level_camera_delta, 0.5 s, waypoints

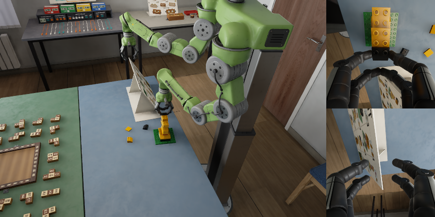R -211 750 1425, 0 100 0, -98 0 -19, 45, tips 19 -30 147, 18 31 147, -18 31 146, -18 -31 147. L 23 904 1038, 0 100 0, -99 0 -14, 25, tips 19 20 146, 18 -21 146, -18 -5 141, -18 5 141. Base. Camera 1074, 2 65 76, 100 -2 0

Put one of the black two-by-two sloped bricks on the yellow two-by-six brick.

R500500500500500500499t500500500i500500500m500500500r500500500 L499503500500500500486t500474488i500537481m500518490r500482490 B500500500
